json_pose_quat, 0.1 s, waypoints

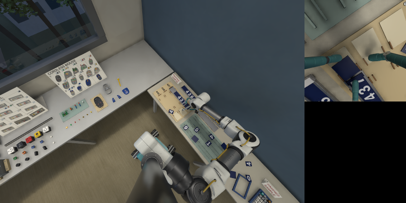R 517 57 17, -6 19 -98, -29 94 20, 65, tips 0 -39 192, 34 19 192, -34 20 191. Base. Camera 21 33 1145, 26 25 -93, 69 -72 0
{"arm": {"position": [0.517, 0.057, 0.017], "rotation": [0.014, 0.150, -0.984, -0.098], "gripper": 0.065, "thumb": [0.000, -0.039, 0.192], "index": [0.034, 0.019, 0.192], "middle": [-0.034, 0.020, 0.191]}, "base": [0.000, 0.000, 0.000]}

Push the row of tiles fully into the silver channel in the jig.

{"arm": {"position": [0.517, 0.068, 0.015], "rotation": [0.014, 0.151, -0.984, -0.094], "thumb": [0.000, -0.040, 0.192], "index": [0.033, 0.019, 0.191], "middle": [-0.033, 0.020, 0.191]}}
